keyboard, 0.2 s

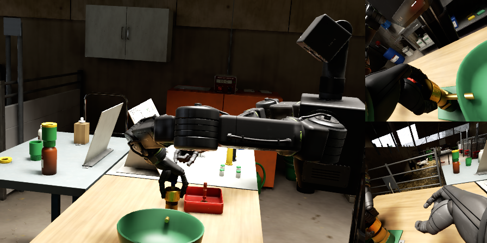R 23 378 1301, -28 57 -77, -94 0 35, 19, tips 13 17 105, 13 62 106, 5 37 62, -9 34 55, -18 33 50. L -4 423 1121, 0 100 1, -92 0 -39, 38, tips 11 -14 104, 20 -65 106, 4 -64 105, -9 -36 47, -18 -35 43. Base. Camera 1339, 1 18 98, 100 -6 0

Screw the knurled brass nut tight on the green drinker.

R> x1 L> a1 r1 e10 x12 thumb -3 28 10 index 2 -17 4 middle -1 -16 6
